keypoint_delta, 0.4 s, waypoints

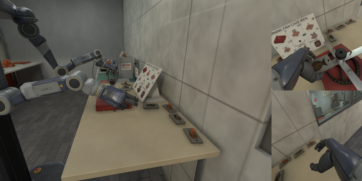R -25 244 573, 55 57 61, 74 0 -67, 51, tips 15 14 124, 24 79 125, 6 79 125, -10 41 66, -21 39 60. L -189 277 1080, 3 95 -31, -99 -1 -13, 33, tips 15 -15 124, 15 -80 125, 7 -45 62, -10 -42 56, -22 -42 51. Base. Camera 443, 0 33 95, 100 0 0

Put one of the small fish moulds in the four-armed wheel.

R500500500503500497497500503t500500500i500500500m500500500r500500500l500500500 L500509500516501502485500498t501481497i503519497m500501501r500501501l500500500 B500500500
